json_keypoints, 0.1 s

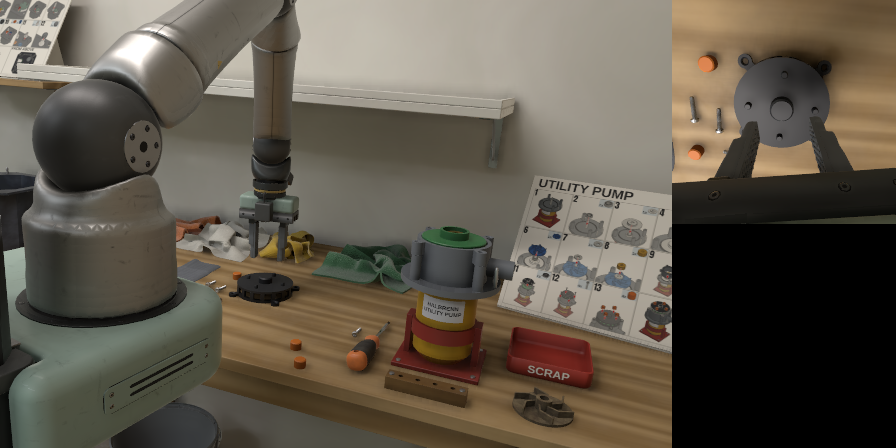R 574 190 88, 0 0 -100, 33 -94 0, 46. Base. Camera -325 -480 448, 84 48 -25, 51 -86 7
{"arm": {"points": [573.6, 189.3, 207.8, 562.6, 220.9, 87.9, 584.4, 158.2, 87.8]}, "base": [0.0, 0.0, 0.000]}

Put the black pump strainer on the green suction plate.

{"arm": {"points": [573.7, 191.9, 199.8, 563.2, 223.8, 79.9, 585.3, 161.3, 79.7]}, "base": [0.0, 0.1, 0.000]}
